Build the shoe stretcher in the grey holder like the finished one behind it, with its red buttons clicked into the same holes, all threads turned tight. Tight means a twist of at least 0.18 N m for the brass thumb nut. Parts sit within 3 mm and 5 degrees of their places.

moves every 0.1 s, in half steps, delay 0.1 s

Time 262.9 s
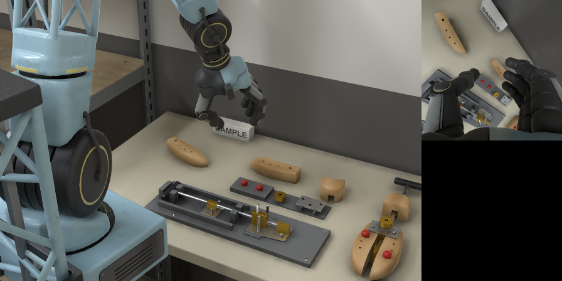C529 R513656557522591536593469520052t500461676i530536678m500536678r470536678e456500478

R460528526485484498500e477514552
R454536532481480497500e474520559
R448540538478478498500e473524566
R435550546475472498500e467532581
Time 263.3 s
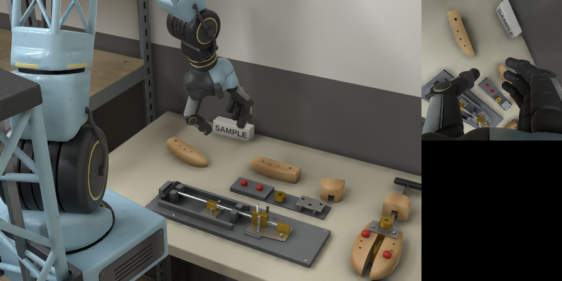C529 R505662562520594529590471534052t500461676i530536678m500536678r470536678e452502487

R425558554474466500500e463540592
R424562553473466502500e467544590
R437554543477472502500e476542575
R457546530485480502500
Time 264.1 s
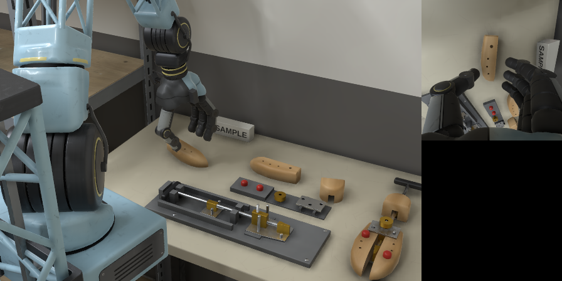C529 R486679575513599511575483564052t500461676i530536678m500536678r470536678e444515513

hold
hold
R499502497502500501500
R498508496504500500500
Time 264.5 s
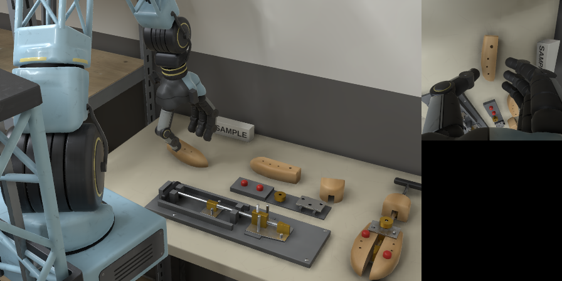C529 R486679575513599511575483564052t500461676i530536678m500536678r470536678e444515513

R498518496
R499524497
R498530499
R500532500
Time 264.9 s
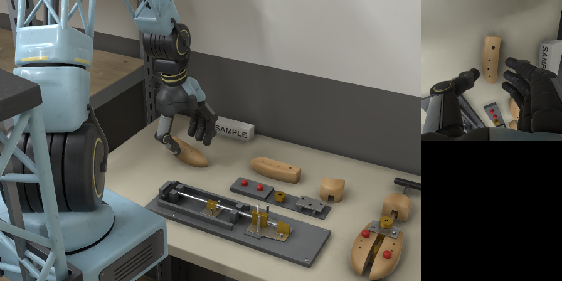C529 R486683575513598513575482563052t500461676i530536678m500536678r470536678e445516514

R501526498
R501518498
hold
R500504500
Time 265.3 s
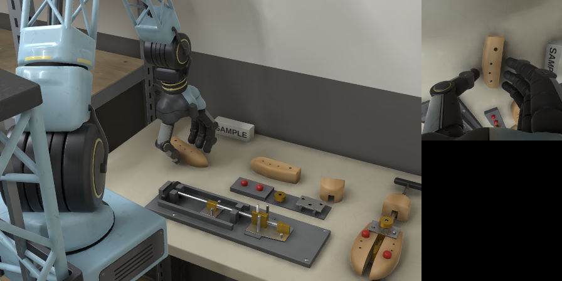C529 R486687574513598512575482563052t500461676i530536678m500536678r470536678e447519518

hold
R500500500
hold
Rt500503500i500497500m500497500r500497500
Rt500505500i500495500m500495500r500495500
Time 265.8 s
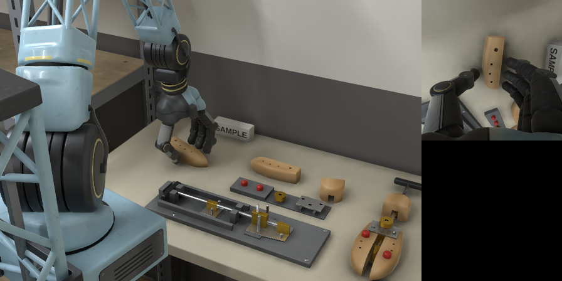C529 R486687574513598513575482563052t500461676i530536678m500536678r470536678e447519519

hold
Rt500505500i500495500m500495500r500495500
Rt500505500i500495500m500495500r500495500
Rt500505500i500495500m500495500r500495500
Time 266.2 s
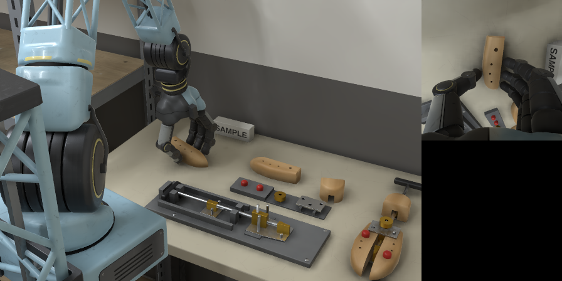C529 R486687574513598513575482563041t500467676i530531678m500531678r470531678e447519519

Rt500505500i500495500m500495500r500495500
Rt500505500i500495500m500495500r500495500
Rt500501500i500499500m500499500r500499500
Rt500506498i500498499m500498499r500498499
Rt500512496i500495498m500495498r500495498
Rt500516495i500492498m500492498r500493498
Rr500493498
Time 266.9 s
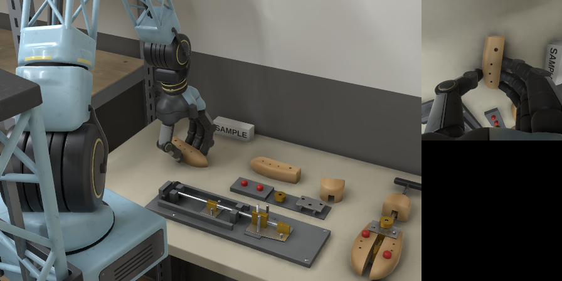C529 R486688574513598513575482563032t500471676i530526678m500526678r470526678e447519519

Rt500515495i500492498m500492498r500492498
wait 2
R506486490
R516474475500498500500
R538462444500494500500
R557460418500490500500
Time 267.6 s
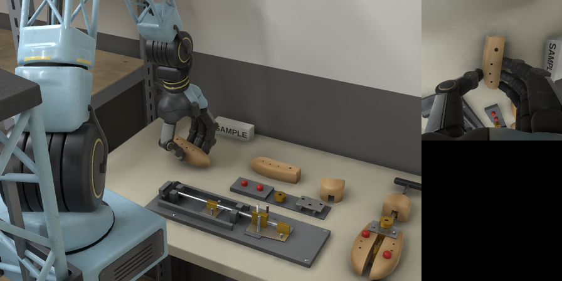C529 R488684571513598513575482564032t500471675i530526678m500526678r470526678e448517516

R570462397499488502500e554458423
R573464392499486502500e543462425
R572468390499486502500e531468429
R572470387500486500500e522472431
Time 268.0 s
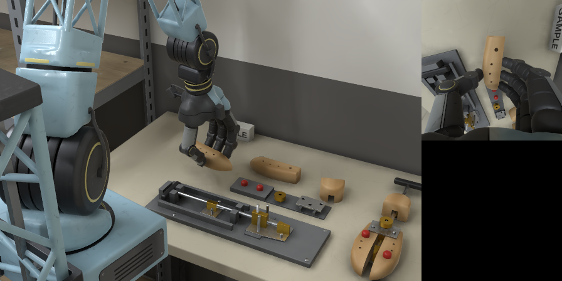C529 R501677551511598514569482570032t500471675i530526678m500526678r470526678e457509501

R571470384500488500500e517474435
R572472382498488499500e511478441
R571474381498486499500e508482450
R569476380498486499500e505486458
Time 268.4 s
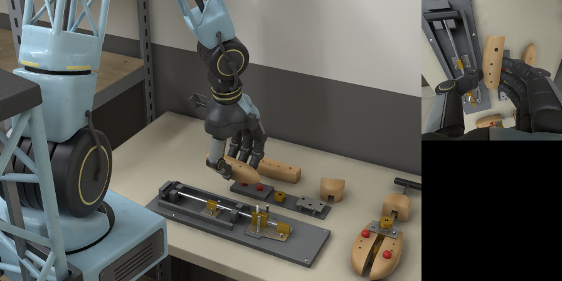C529 R515671528510598515562482576032t500471675i530526678m500526678r470526678e462503487

R565478383498486499500e512488458
R563482386497488501500
R557488392497488501500
R552492396498488499500
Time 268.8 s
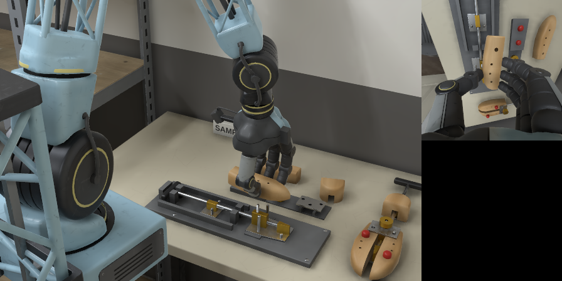C529 R528667505509598516555482582032t500471675i530526678m500526678r470526678e465501477

R541504413498490499500
R530518438498494499500
R518522469
R508514488
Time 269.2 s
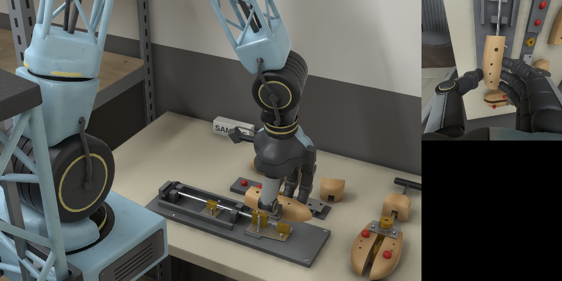C529 R535669489508598516550482585032t500471675i530526678m500526678r470526678e471500471

hold
R499500502
hold
hold
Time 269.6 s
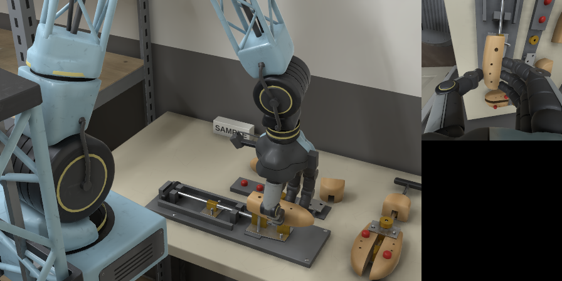C529 R536670488509598516550482585032t500471675i530526678m500526678r470526678e474501471

hold
R500502500
R501506503499498502500
R501508506
R502510508499498502500
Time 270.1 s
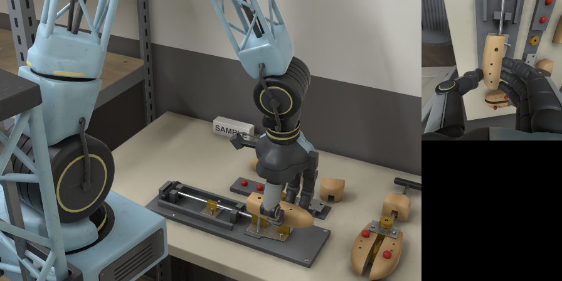C529 R536670489508598515549483585032t500471675i530526678m500526678r470526678e474502472

R501510506
R502512501
R501510498
R500508500
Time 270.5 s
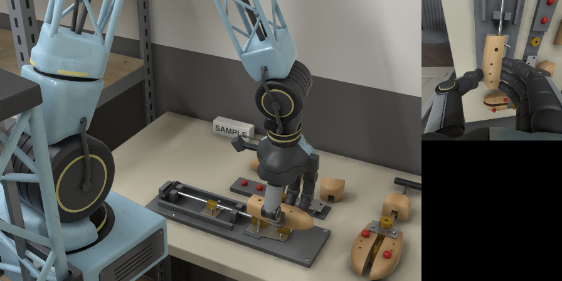C529 R536673490507599515549483586032t500471675i530526678m500526678r470526678e477503474

R499504502
R500504500
R501504498
R500504500
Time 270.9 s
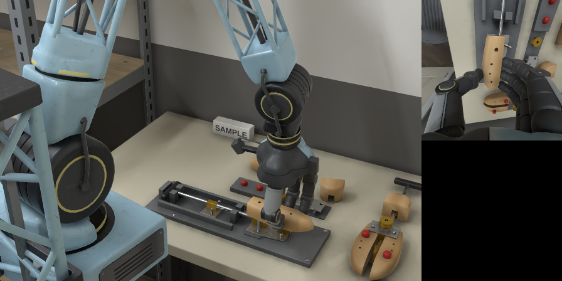C529 R536674490507599515549483586032t500471675i530526678m500526678r470526678e478503475

R500506500
R498508499
R500510500e507506511
R500510500e507506511
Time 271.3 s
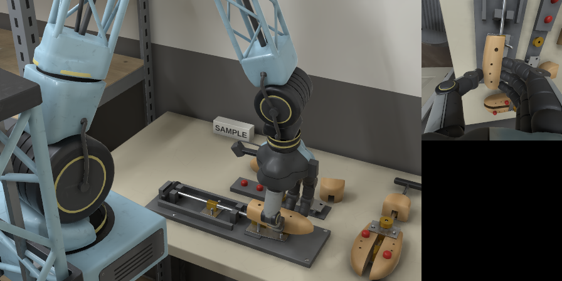C529 R536675490507599515549483586032t500471675i530526678m500526678r470526678e480504475

R499510502e509506508
R500510500e513506501
R500510500
R500510500
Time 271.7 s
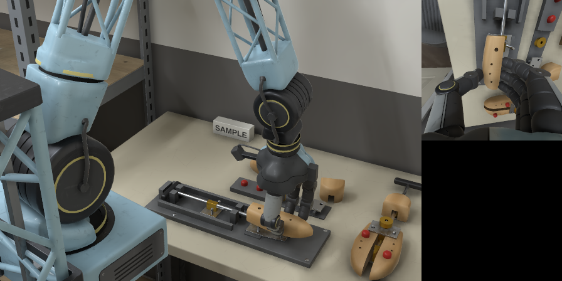C529 R536677490507599515549483586032t500471675i530526678m500526678r470526678e482505477

R500510500
R500510500
R500512500
R500510500
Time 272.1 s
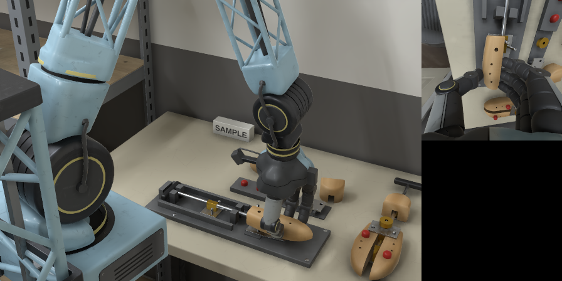C529 R536680490507599515549483586032t500471675i530526678m500526678r470526678e484506477

R500510500
R500510500
R500508500
hold
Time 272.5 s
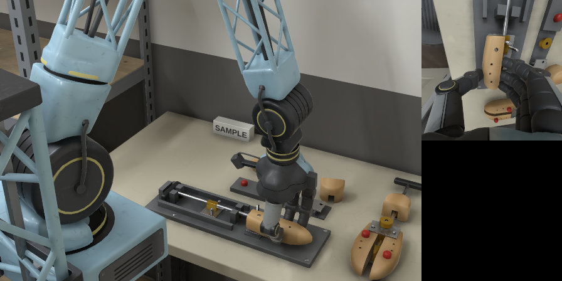C529 R536682490507599515549483586032t500471675i530526678m500526678r470526678e487507477

hold
Rt500514496
Rt500507498i500496499m500496499r500497499
R500498500t500499500i500500501m500500501r500500501
Ri500501500m500501500r500501500
Rr500501500
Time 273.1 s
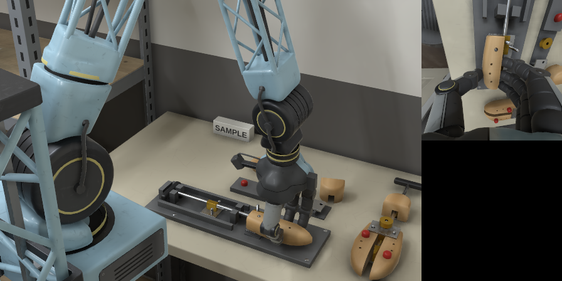C529 R536682490507599515549483586034t500470676i530527679m500527679r470527678e487507477

R500498500t500500499i500501499m500501499r500501499
R500496500t500499500i500502500m500502500r500502500
R500486500t500495500i500506500m500506500r500505500
R499474502t500491500i500509500m500509500r500509500
